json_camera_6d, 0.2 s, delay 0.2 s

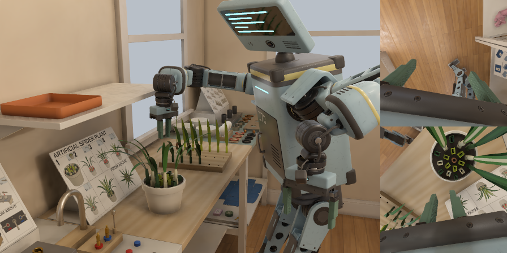R -103 32 1530, -1 96 28, -71 19 -67, 26. L 299 226 969, 2 97 22, -71 -14 69, 110. Base. Camera 686, -2 -97 -24
{"right": {"position": [-0.103, 0.032, 1.530], "rotation": [0.700, 0.213, -0.682, -0.714, 0.189, -0.674], "gripper": 0.026}, "left": {"position": [0.299, 0.226, 0.969], "rotation": [-0.709, 0.175, -0.683, -0.705, -0.142, 0.695], "gripper": 0.110}, "base": [0.000, 0.000, 0.000]}

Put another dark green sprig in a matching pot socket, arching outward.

{"right": {"position": [-0.074, 0.030, 1.587], "rotation": [0.031, 0.276, -0.961, -0.999, 0.028, -0.025], "gripper": 0.026}, "left": {"position": [0.299, 0.226, 0.969], "rotation": [-0.709, 0.175, -0.683, -0.705, -0.141, 0.695], "gripper": 0.110}, "base": [0.000, 0.000, 0.000]}
